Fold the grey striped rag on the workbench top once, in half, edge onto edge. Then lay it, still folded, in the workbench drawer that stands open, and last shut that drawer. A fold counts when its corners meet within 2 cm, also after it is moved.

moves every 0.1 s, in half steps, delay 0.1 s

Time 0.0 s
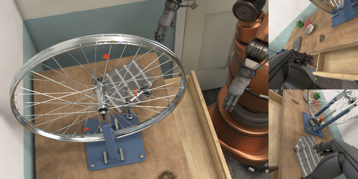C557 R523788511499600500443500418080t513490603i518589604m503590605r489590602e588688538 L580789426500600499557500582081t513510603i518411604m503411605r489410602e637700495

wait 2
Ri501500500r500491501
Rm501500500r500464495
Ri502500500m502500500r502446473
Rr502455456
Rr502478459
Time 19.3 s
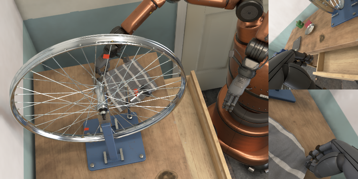C557 R449829490500600500410500457000t514536602i520546605m505544603r492536547e531754540 L580789426500600499557500582081t513510603i518411604m503411605r489410602e637700495

R500498500m500495498
R505492504497498502500t500511496
R514480512491496507500
R526470520486494511500
R535466529483492511500i498493497
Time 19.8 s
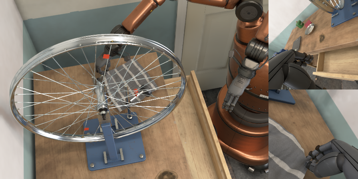C557 R451827492496600496411495455000t514536603i520547605m505544604r492536547e534748546 L580789426500600499557500582081t513510603i518411604m503411605r489410602e637700495

R542470531481490512500m500494497
R543478533483490511500t500511495
R545486531485492509500i499492497
R539490528488494507500
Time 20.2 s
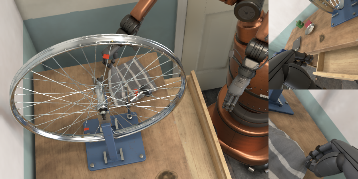C557 R459821498489598483415481451000t514536603i519547605m505544604r492536547e540738556 L580789426500600499557500582081t513510603i518411604m503411605r489410602e637700495

R529494518491496505500
R515498509
hold
hold
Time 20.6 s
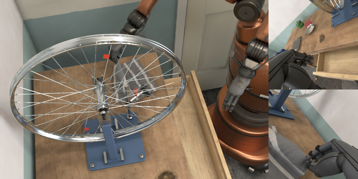C557 R464820501486596477417476450000t515536603i520547605m506544604r492536547e542733556 L580789426500600499557500582081t513510603i518411604m503411605r489410602e637700495

hold
R517496515495498504500
R535494531491500507500
R546504540490502510500
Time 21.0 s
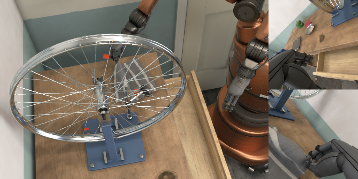C557 R468819505484595474418472450000t515536603i520547605m506544604r492536547e544730557 L580789426500600499557500582081t513510603i518411604m503411605r489410602e637700495

R549518538489502511500
R547530534487500513500e503506513
R542540531487500513500
R536544523490500510500
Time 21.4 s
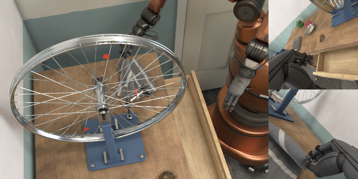C557 R477825512475590465421460454000t515536603i520547605m506544604r492536547e545730559 L580789426500600499557500582081t513510603i518411604m503411605r489410602e637700495

R528542516492500506500
R519538511494500505500e488530504
R513534507e485528494
R507520502498500501500e491516495
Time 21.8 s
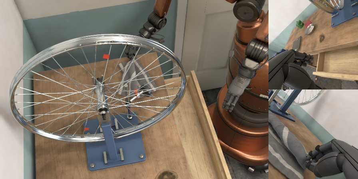C557 R482834515471588462422455456000t515536602i520547605m506544604r492536547e542737561 L580789426500600499557500582081t513510603i518411604m503411605r489410602e637700495

hold
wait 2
Rt500509497i498494498m499496498
Rt499501499i499500499m500502499r500498503
Rt498491502i500506500m500510501r500498506
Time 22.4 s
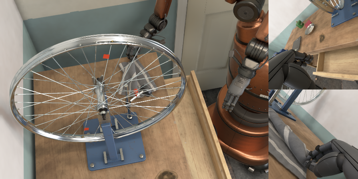C557 R482835515471587461422455456000t515536603i520547605m505544604r492536547e542738561 L580789426500600499557500582081t513510603i518411604m503411605r489410602e637700495

Rt498487502i500508500m500512501r500500506
Rt498486502i500509501m500512502r500499505
Rt499492501i500505501m500505501r500499504
Rt500497500i500502500
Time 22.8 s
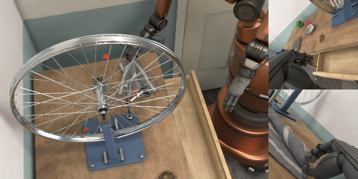C557 R482835515471587461422455456019t513524604i520555605m505556605r492535554e542738561 L580789426500600499557500582081t513510603i518411604m503411605r489410602e637700495

hold
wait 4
R504488505
R509466511
R509454495506500495500
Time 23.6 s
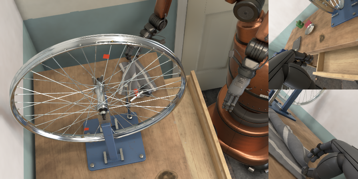C557 R483833516471587461422455456020t513523604i520556605m505556606r492534556e543735561 L580789426500600499557500582081t513510603i518411604m503411605r489410602e637700495

R502454460515500486500
R495464428520500480500e505440428
R488476413523500474500e498450406
R483486407524500476500e494466398
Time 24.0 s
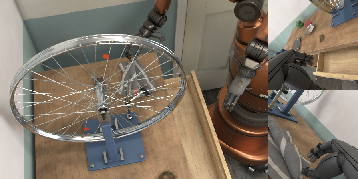C557 R483825508479593469419466452020t513523604i520556605m505556606r492534556e545725552 L580789426500600499557501582081t513510603i518411604m503411605r489410602e637700495

R479494405524500479500e490486399
R475504403521498481500e486504404
R471512404519496485500e483522417
R473514417517496489500e480532445
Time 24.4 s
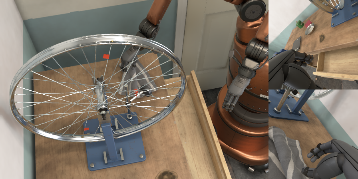C557 R479824488496599486415489448020t513523604i520556605m505556606r492534556e543721531 L580789426500600499557501582081t513510603i518411604m503411605r489410602e637700495

R479510438514498492500e480534475
R487506464508500494500 L501498502
R495502486
hold
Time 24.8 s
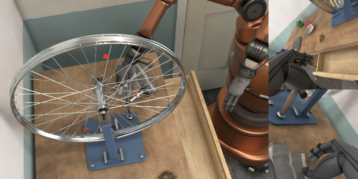C557 R475827474503600496416500446020t513523604i520556605m505556606r492534556e539728523 L580789426500600499557500582081t513510603i518411604m503411605r489410602e637700495

hold
hold
R494514492500502500500
R488530484500504500500
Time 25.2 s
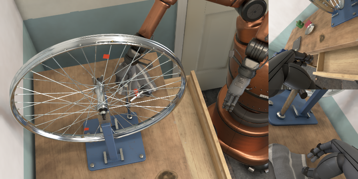C557 R474828473503600496415500447020t513523604i520556605m505556606r492534556e538729522 L580789426500600499557501582081t513510603i518411604m503411605r489410602e637700495

R487536483500504500500
R490536487
R494534495498502501500
R496528498
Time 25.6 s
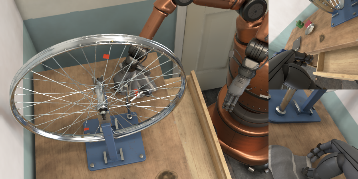C557 R472835470503600496414501448020t513523604i520556605m505556606r492534556e536735518 L580789426500600499557500582081t513510603i518411604m503411605r489410602e637700495

R499516498
R500504500501500502500
hold
hold
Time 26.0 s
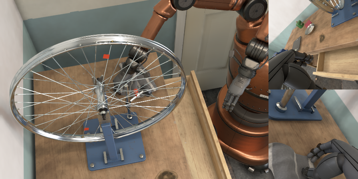C557 R472838470502600495414499449020t513523604i520556605m505555605r492534556e536737514 L580789426500600499557501582081t513510603i518411604m503411605r489410602e637700495

Rt500505500i500496500m500496500
R504504502
R505504504i500496500m500496500
Rt500504500i500495500m500496500
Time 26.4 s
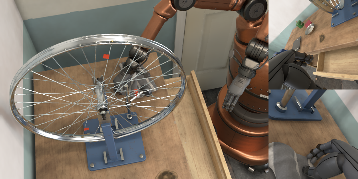C557 R472838470502600495414499449012t513527604i520552605m505551605r492534556e536736513 L580789426500600499557500582081t513510603i518411604m503411605r489410602e637700495

R505502504t500504500m500496500
Rt500504500i500495500m500496501
R505502504t500504500i500495500m500496501
Rt500505500i500495500m500496500
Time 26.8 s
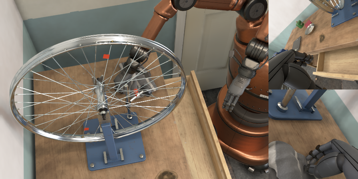C557 R473838470502600495414499449004t513530604i520548605m505547605r492534556e537736513 L580789426500600499557500582081t513510603i518411604m503411605r489410602e637700495

R504500502i500495500m500495500
R503496500t500505500i500495500m500495500
R503478500497500502500t500505500i500495499m500495500
R506460501494500505500t500505500i500495499m500495500
